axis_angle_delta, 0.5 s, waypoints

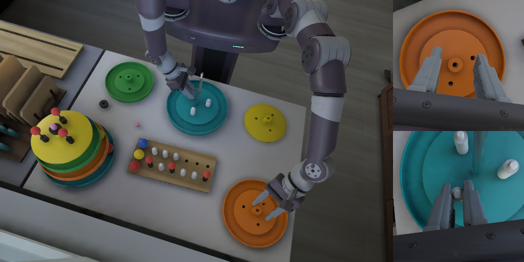R 277 -69 59, 4 57 -82, 100 -9 -1, 17. L 681 220 111, 39 -33 -86, -65 -76 0, 46. Base. Camera 837 -24 887, -44 0 -90, -16 98 8

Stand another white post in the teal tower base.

right position: 0.0 0.0 -0.5; rotation: 0.74 -0.66 -0.07 0.2; gripper: 0.9
left position: 0.0 0.0 0.0
base: 0.0 0.0 0.0
